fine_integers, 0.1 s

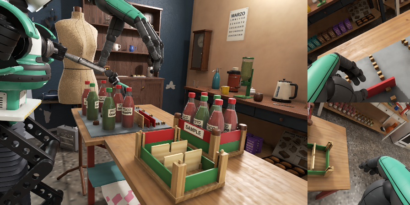R 354 -423 359, 0 1 -100, 94 -35 -1, 96, tips 15 -12 123, 21 106 124, 4 106 125, -13 107 122, -28 104 102. L 521 490 85, 9 -24 -97, -98 -18 -5, 13, tips 15 -33 124, 24 -60 126, 6 -61 125, -10 -40 66, -21 -39 60. Base. Camera 271 -852 368, 31 93 -21, 95 -31 6
35423,-42324,35931,-25750,-17823,-23,9600,1497,-1199,12308,2110,10568,12423,395,10621,12529,-1254,10671,12162,-2815,10437,10222,52129,48979,8527,22931,-19312,3337,1284,1525,-3290,12448,2354,-6050,12575,647,-6099,12548,-994,-4030,6621,-2137,-3915,5966,0,0,0

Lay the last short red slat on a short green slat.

35446,-42324,35919,-25746,-17821,-21,9600,1493,-1193,12310,2112,10562,12425,393,10616,12531,-1256,10666,12164,-2816,10434,10224,52164,48936,8089,22928,-19318,3335,1308,1536,-3267,12453,2351,-6046,12577,652,-6040,12562,-999,-4028,6626,-2114,-3918,5977,-3,2,-1
